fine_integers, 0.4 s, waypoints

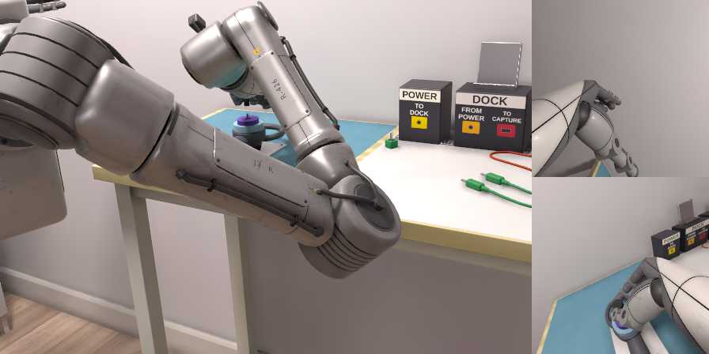R 543 75 908, 23 75 -62, 96 -30 -1, 5, tips 16 35 134, 18 63 135, 7 49 68, -11 47 60. L 386 531 1107, 84 -54 4, -54 -83 17, 104, tips 9 10 133, 25 -112 135, 6 -113 135, -11 -113 131. Base. Camera -121 -846 1185, 56 75 -36, 78 -62 -7
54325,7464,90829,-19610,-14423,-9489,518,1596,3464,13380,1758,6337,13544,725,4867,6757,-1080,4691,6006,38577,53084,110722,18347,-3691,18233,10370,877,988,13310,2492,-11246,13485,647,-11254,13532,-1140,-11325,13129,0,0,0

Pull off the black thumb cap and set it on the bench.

54540,7311,91203,-19610,-14424,-9482,0,1841,5939,12447,2149,3921,12483,721,4861,6726,-1079,4700,6009,38616,53076,110707,18366,-3708,18229,10370,878,987,13310,2493,-11248,13484,647,-11252,13532,-1140,-11324,13129,1,-8,3
